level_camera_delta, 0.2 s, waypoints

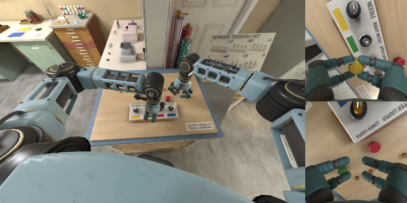R 158 496 373, 0 100 -1, -87 0 48, 22, tips 19 -19 109, 19 19 109, -19 19 109, -19 -19 109. L 5 480 239, 1 100 1, 36 -1 93, 5, tips 19 11 107, 19 -10 107, -19 -10 108, -19 10 107. Base. Head 15 57. Camera 562, 0 84 55, 100 0 0

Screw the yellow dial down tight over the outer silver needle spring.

R461516500500459500501t500500500i500500500m500500500r500500500 L454490515499459500495t500493495i500512490m500512490r500489491 B500500500
